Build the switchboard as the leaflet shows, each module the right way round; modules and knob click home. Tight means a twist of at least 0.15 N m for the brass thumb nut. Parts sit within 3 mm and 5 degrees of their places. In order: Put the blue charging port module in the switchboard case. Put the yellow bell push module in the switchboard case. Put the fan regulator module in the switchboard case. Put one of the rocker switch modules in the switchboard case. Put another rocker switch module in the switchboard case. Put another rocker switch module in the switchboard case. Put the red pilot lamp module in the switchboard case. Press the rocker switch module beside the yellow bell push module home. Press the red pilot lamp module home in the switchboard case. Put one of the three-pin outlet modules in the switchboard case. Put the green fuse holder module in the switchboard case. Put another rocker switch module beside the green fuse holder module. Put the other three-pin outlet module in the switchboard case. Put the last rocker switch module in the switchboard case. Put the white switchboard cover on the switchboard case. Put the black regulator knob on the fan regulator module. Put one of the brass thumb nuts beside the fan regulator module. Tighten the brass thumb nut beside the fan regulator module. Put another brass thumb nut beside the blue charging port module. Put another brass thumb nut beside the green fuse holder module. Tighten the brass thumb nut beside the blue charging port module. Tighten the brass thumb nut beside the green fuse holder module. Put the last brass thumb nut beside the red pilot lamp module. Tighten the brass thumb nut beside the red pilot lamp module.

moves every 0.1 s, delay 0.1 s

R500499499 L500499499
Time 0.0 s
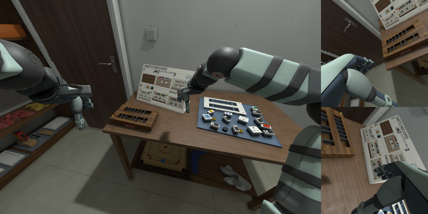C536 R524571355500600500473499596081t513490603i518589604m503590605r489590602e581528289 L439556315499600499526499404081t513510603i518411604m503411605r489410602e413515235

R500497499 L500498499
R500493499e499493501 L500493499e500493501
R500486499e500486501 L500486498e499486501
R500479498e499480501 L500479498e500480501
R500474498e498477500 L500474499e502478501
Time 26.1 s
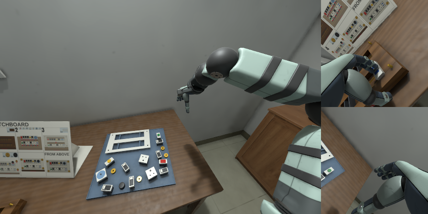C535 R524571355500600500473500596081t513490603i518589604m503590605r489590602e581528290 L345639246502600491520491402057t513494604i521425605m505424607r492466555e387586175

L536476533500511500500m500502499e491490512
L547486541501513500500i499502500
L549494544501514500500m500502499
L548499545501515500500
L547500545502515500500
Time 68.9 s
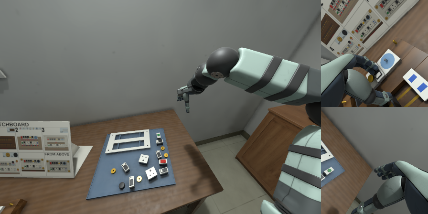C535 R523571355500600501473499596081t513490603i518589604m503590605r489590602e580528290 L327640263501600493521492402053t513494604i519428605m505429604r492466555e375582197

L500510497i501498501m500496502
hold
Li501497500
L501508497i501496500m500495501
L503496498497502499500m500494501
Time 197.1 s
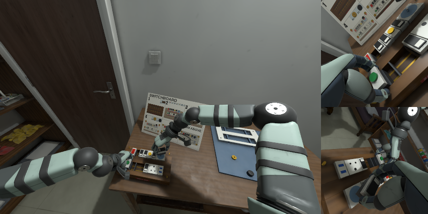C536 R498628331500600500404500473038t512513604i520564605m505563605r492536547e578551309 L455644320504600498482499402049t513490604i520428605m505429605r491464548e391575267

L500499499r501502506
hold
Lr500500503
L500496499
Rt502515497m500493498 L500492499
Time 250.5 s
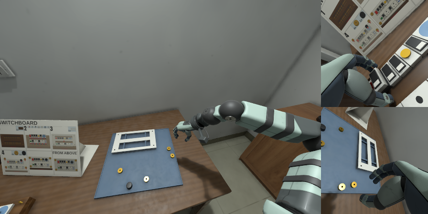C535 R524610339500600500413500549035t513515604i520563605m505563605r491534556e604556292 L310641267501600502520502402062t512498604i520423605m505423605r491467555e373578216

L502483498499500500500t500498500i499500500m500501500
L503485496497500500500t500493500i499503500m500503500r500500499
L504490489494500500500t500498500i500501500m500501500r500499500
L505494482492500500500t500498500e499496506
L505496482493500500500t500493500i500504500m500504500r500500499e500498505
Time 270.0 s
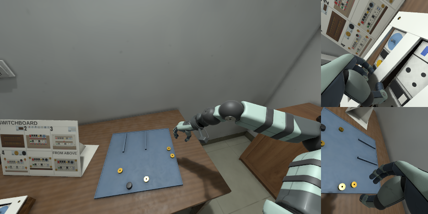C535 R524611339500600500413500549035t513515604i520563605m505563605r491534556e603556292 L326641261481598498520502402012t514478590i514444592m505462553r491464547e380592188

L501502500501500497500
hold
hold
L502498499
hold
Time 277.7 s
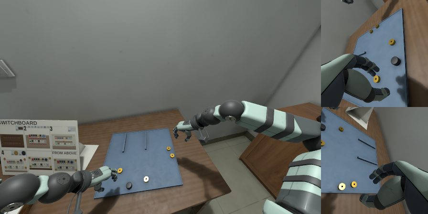C536 R524610338500600500413500549035t513515604i520563605m505563605r491534556e603556292 L449634297499600500431499427038t513486605i520435605m505435605r491466556e380561246

L528523506500507499500
L511518502
hold
hold
hold
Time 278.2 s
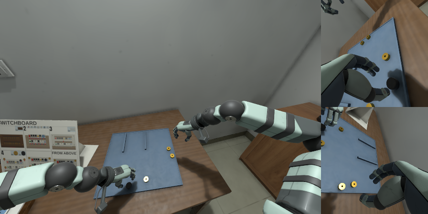C536 R524610338500600500413500549035t513515604i520563605m505563605r491534556e603556291 L460641299500600499425499434038t513486605i520435605m505435605r491466556e384563255

L500500499
hold
L500506499
L500517499501500500500
L499525499
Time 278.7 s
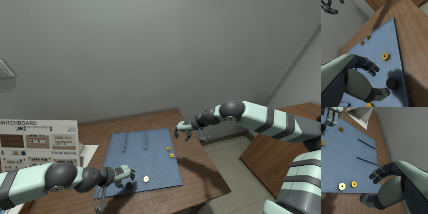C536 R524610338500600500413500549035t513515604i520563605m505563605r491534556e603556291 L460643299500600500425500434038t513486605i520435605m505435605r491466556e384565256

L499527498
L500520499
L500510499
hold
hold
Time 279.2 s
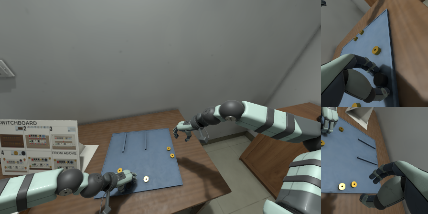C536 R524610338500600500413500549035t513515604i520563605m505563605r491534556e603556291 L460653299500600500425500434038t513486605i520435605m505435605r491466556e384571258

Lt500496500i500503500m500503500
Lt500493500i500507500m500507500
Lt500490500i500510500m500510500
Lt500495500i500506500m500505500
Lt500494498i500503499m500502499r500500499
Lt501486496i500505498m500505498r500500497
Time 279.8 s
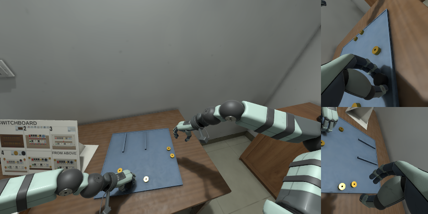C536 R524610338500600500413500549035t513515604i520563605m505563605r491534556e603556291 L460653299500600500425500434024t513480605i520443606m505443605r491466556e384571258

Lt502479493i499509497m499509496
L500499499500501500500
Li499510497m499510496r500500498
Lr500500498
Lm500509497r500500498
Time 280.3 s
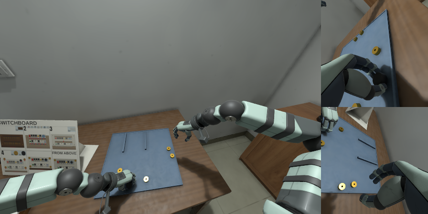C536 R524610338500600500413500549035t513515604i520563605m505563605r491534556e603556291 L460653299500600500425500434020t513476604i520443605m504443604r491466552e384571258

Lr500500498
hold
Lr500499498
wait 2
Lr500499498
L499500499
hold
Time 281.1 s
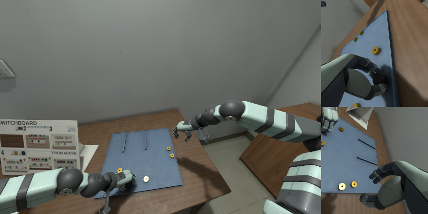C536 R524610338500600500413500549035t513515604i520563605m505563605r491534556e603556291 L460653299500600500425500434020t513476604i520443605m505443604r491465548e384571258

hold
hold
L500483499
L498466498e497481490
L490453497e492476478
L478452494
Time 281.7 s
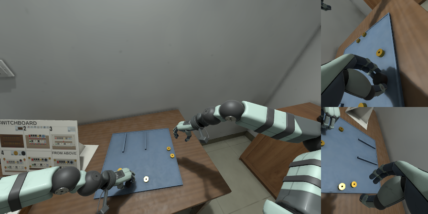C536 R524610338500600500413500549035t513515604i520563605m505563605r491534556e603556291 L459644299500600500425500434020t513476604i520443605m505443604r491464547e382564253

L460465490
L445483487
L438495485
L437499486
L438500486
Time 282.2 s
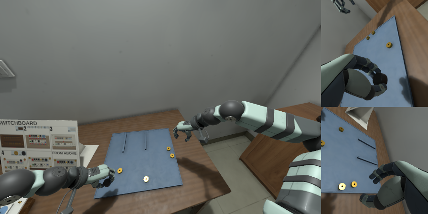C536 R524610338500600500413500549035t513515604i520563605m505563605r491534556e604556292 L434632294500600500425500434020t513476604i520443605m505443604r491464547e373568223

L439500486
L438500486
L438500486
L438500487t501482494i498510497m501509497r500499499
L438500487
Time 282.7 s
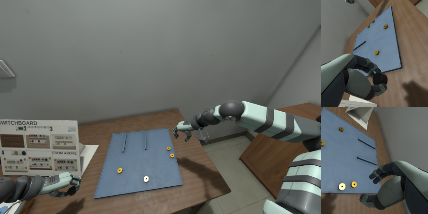C536 R524610339500600500413500549035t513515604i520563605m505563605r491534556e603556292 L402632287501600501425501434020t513476604i520443605m505443604r491464547e373579206

L438500486
L437500486
L437499486
L438499487
L440500488
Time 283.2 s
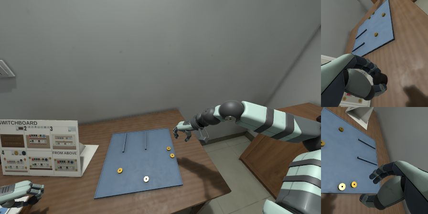C535 R524610339500600500413500549035t513515604i520563605m505563605r491534556e604556292 L369632279501600501425502434021t513477604i520443605m506443605r491463546e373576209

L442502488499500501500e501471544
L451505490e503474547
L460506492e505482541
L478505495500501502500e503494524
hold
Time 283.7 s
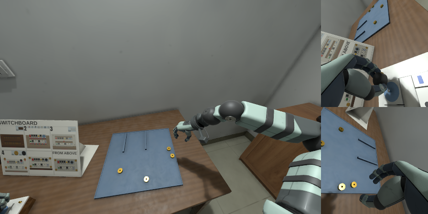C536 R524611338500600500413500549035t513515604i520563605m505563605r491534556e604556291 L344635274501600500425501434021t513477604i520443605m506443605r491463546e374566228

hold
hold
hold
hold
hold
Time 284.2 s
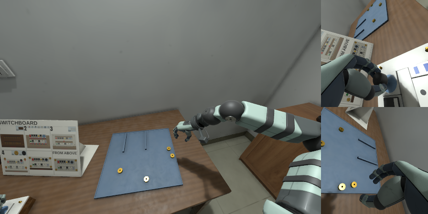C536 R524610338500600500413500549035t513515604i520563605m505563605r491534556e604556292 L343635274500600501425501434021t513476604i520443605m506443605r491463546e374566228

L502499500
Lt503482494
hold
hold
L501502496501500503500
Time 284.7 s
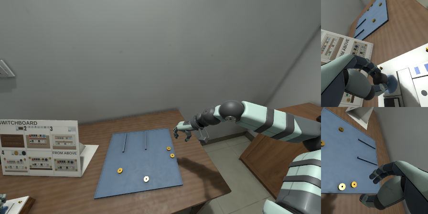C536 R524610338500600500413500549035t513515604i520563605m505563605r491534556e604556292 L343635274500600501425500434021t514477604i520443605m506443605r491463546e374567228

L501504495503500507500
L503505495505500509500
L504504497505500508500
L503504499503500505500
L502504500
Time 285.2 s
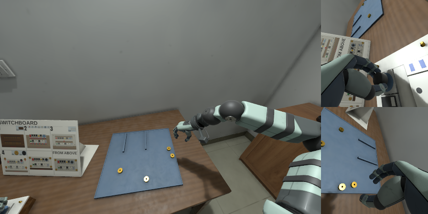C535 R524610339500600500413500549035t513515604i520563605m505563605r491534556e604556292 L344638273488599507425495434021t514477604i520443605m506444605r491463546e373572215

Le500497498
L501501500
hold
L500501499
L499500499
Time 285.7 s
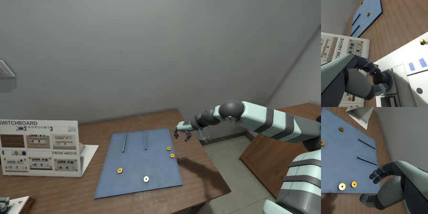C536 R524611339500600500413500549035t513515604i520563605m505563605r491534556e603556292 L343639273488599507425495434021t514477604i520443605m506444605r491463546e373571214

L499500500
L499500500499500499500
L499501500499500498500t500481494
L498501500498500496500
L499501499496500493500
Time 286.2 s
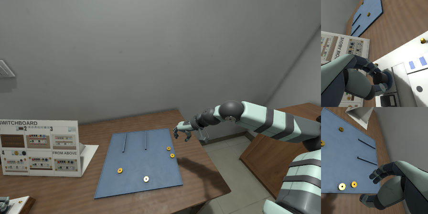C536 R524611339500600500413500549035t513515604i520563605m505563605r491534556e604556292 L343639273491599505425497434021t513477604i520443605m506443605r491463546e373569218

L500501499496500493500
L500501499497500494500
L501501499e501498508
L501502499499500499500e501497501
hold
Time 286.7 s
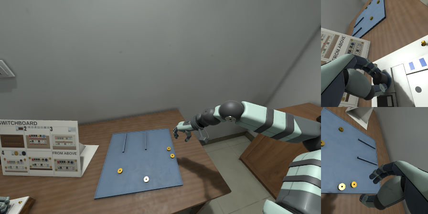C536 R524611338500600500413500549035t513515604i520563605m505563605r491534556e604556291 L343641273500600500425500434021t513477604i520443605m506443605r491463546e374567225

L501500499
hold
hold
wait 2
L501499498
hold
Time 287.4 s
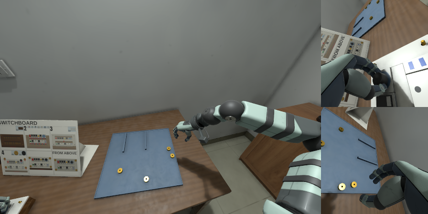C536 R524610338500600500413500549035t513515604i520563605m505563605r491534556e604556292 L343640273500600500425500434021t512477604i520443605m506443605r491463546e374567225

hold
Lt502486496i499508498m499508497
L501498498t501495499i500503500m500503499
L501497498t500501500i500499500m500499500
hold
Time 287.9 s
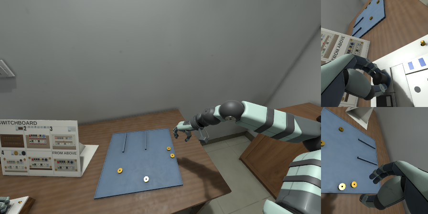C536 R524610338500600500413500549035t513515604i520563605m505563605r491534556e604556291 L343640273500600500425500434023t512477604i520442605m506442605r491463546e374567225

Lt500501500i500499500
L502496499t500501500m500499500e501495498
L502490499t500503500i500497500m500498500e501491497
L501485499t500507500i500494500m500494500r500501502e502489498
L497487496498500502500i500494500r500501504e503488501
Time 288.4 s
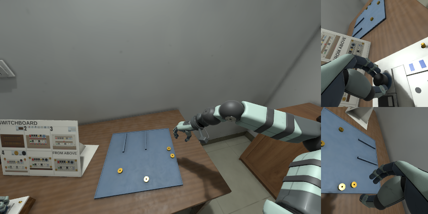C536 R524610338500600500413500549035t513515604i520563605m505563605r491534556e604556292 L343637273500600500425500434029t512481604i520439605m506439605r491464547e374564224

L493492493496500504500r500501504e503489503
L491496491496500506500i500499500m499499500r500501504
L492499491496500506500t501501500r500501504
L495501494497500503500r500501504
L499504497r500501504
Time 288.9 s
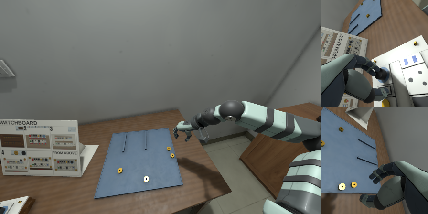C536 R524610338500600500413500549035t513515604i520563605m505563605r491534556e604556292 L338635269492599493425490435038t513485604i520435605m505435605r491466553e375560225

L501508499
L501511499
L500512498
L499513498
Li500496502m501496502
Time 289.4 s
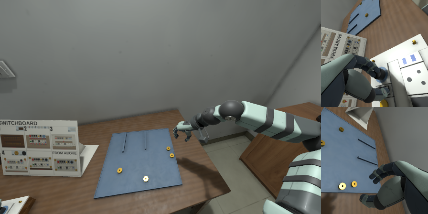C535 R524610339500600500413500549035t513515604i520563605m505563605r491534556e602556292 L338637270493600495425491435034t513485604i520439604m505439604r491466556e374562226

Lm501495502
Li499494502m501494502
Li499492502m501494502
L499510497m501493502
L506501500i499491502
L517492506t500499500m500494502
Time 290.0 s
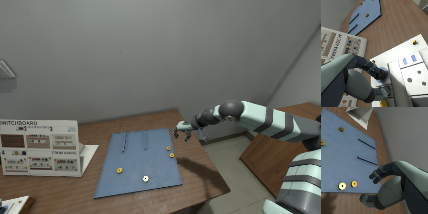C535 R524610339500600500413500549035t513515604i520563605m505563605r491534556e603556292 L339636270493600494425491435035t513486604i519439605m506436605r491466556e374561225

L536489515500500500500
L553490522i501500499m500501500
L562494524501500499500i501505499m500504499
L562497525
L560499525502500498500m500503499
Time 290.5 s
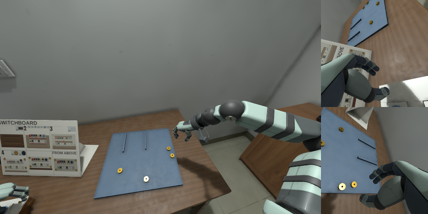C535 R524610339500600500413500549035t513515604i520563605m505563605r491534556e603556292 L364633281494600494425491434037t513485604i520435606m506435606r491466556e375561214

L559499525i500502500
L560498525502500498500
L560499525
L560499524501500498500
L561499525501500498500e503488528
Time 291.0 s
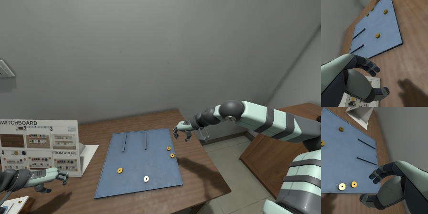C536 R524610338500600500413500549035t513515604i520563605m505563605r491534556e603556292 L396633295496600496425494434035t513485604i520437606m506436605r491466556e375560218

L559499525502500498500
L559500525
L558500525502500498500
L559500525
L559503525502500498500
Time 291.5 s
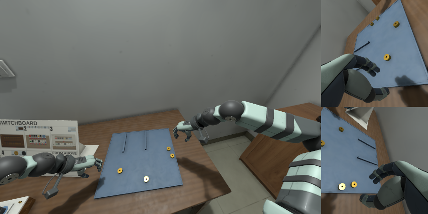C536 R524611338500600500413500549035t513515604i520563605m505563605r491534556e603556292 L426634309498600499425498434035t513485604i520437606m506436605r491466556e380552238

L555508523
L540519517e516508540
L521526509e509516528
L507520502e503512514
L501508500e501505505
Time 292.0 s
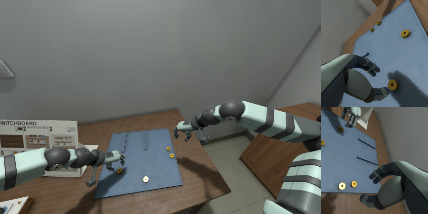C536 R524611338500600500413500549035t513515604i520563605m505563605r491534556e603556291 L444642316500600500425499434035t513485604i520437606m506436605r491466556e387554256

Le500501501
hold
L499501499
L498510498
L496520498501499499500
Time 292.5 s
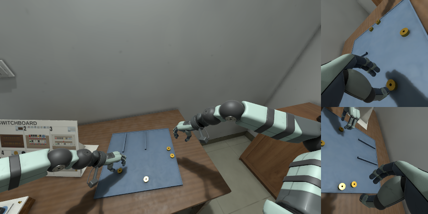C536 R524610338500600500413500549035t513515604i520563605m505563605r491534556e603556291 L444644316500600500425500434035t513485604i520437606m506436605r491466556e387556257

L497525498
L498523499500500500500
L499514499
hold
hold
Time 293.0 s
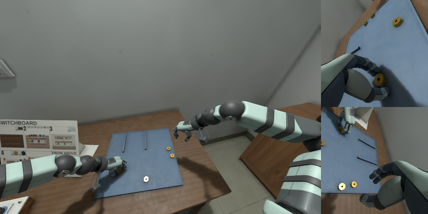C536 R524610338500600500413500549035t513515604i520563605m505563605r491534556e603556291 L443653316500600500425500434035t513485604i520437606m506436605r491466556e387561259

Lt500499500i500502500m500502500
Lt500496500i500506500m500505500
Lt500492500i500509500m500508500
Lt500489500i500506500m500511500
Lt500490500i500506500m500505500
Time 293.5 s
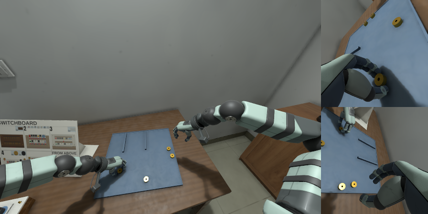C536 R524610338500600500413500549035t513515604i520563605m505563605r491534556e603556291 L443653316500600500425500434022t513478604i520444606m506444605r491466556e387561259

Lt499500500i500505500m500505500
Lt500497499i499504499m499503499r500500499
Lt501490497i499506498m499506497r500500497
L500500499t502482494i499507497m499507496
hold
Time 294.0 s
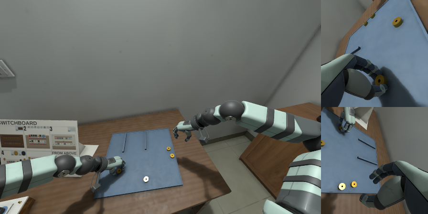C536 R524610338500600500413500549035t513515604i520563605m505563605r491534556e603556291 L443653316500600500425500434017t513477604i520447605m505446605r491466553e387561259

Lt501482495i499508498m500508497r500500498
Lt501484495m500509497r500500498
Lr500500498
Lr500500498
hold
Lr500499498
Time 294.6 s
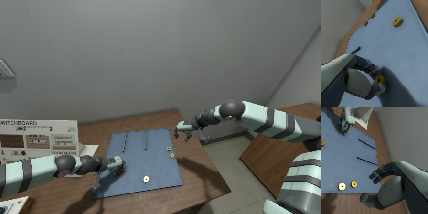C536 R524610338500600500413500549035t513515604i520563605m505563605r491534556e603556291 L443653316500600500425500434017t513476604i520447606m505446605r491466549e387561259

hold
hold
L499500499r500499498
hold
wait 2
L500484499
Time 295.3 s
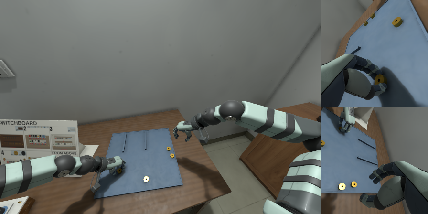C536 R524610338500600500413500549035t513515604i520563605m505563605r491534556e603556291 L443653316500600500425500434017t513476604i520447606m505446605r491464547e387561259

L498467498
L490453495501496500500
L479450490500492500500
L464460484500487499500e482490453
L451473480500483499500e478503446
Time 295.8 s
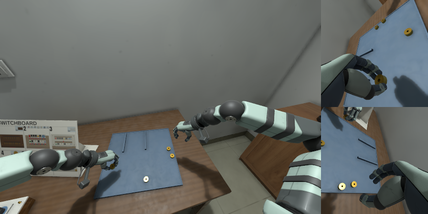C536 R524610338500600500413500549035t513515604i520563605m505563605r491534556e603556291 L434633313500600501433501426017t513476604i520447606m505446605r491464547e382551243

L444486476499480500500e479514444
L442493475499478500500
L443497473500475500500
L445499471500474501500e488548447
L447501468499472501500e492563453
